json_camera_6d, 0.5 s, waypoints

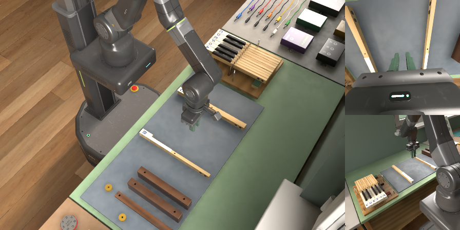R 80 39 1354, 1 56 83, -58 68 -45, 18. Base. Camera 1258, -1 -56 -83
{"arm": {"position": [0.080, 0.039, 1.354], "rotation": [0.811, 0.479, -0.335, -0.584, 0.678, -0.446], "gripper": 0.018}, "base": [0.000, 0.000, 0.000]}

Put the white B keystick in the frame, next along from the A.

{"arm": {"position": [0.043, 0.116, 1.316], "rotation": [0.812, 0.483, -0.329, -0.584, 0.676, -0.450], "gripper": 0.018}, "base": [0.000, 0.000, 0.000]}
